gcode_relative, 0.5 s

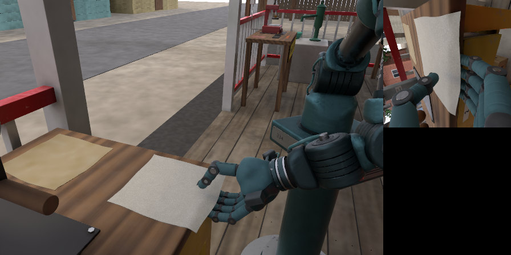R 538 197 830, 60 -59 -54, -39 38 -84, 27, tips 0 -24 144, 35 23 146, 12 21 146, -12 22 146, -35 21 146. Camera 761 619 1215, -35 -83 -44, -93 38 1

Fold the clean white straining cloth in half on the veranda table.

G91 G1 X-2.7 Y2.7 Z2.0 A0.0 B0.0 C0.0 S12.8
M100 (thumb) 0.0 4.5 -0.1
M100 (index) 0.0 -5.7 0.0
M100 (middle) 0.0 -7.1 0.0
M100 (ring) 0.0 -5.7 0.0
M100 (little) 0.0 -7.1 0.0
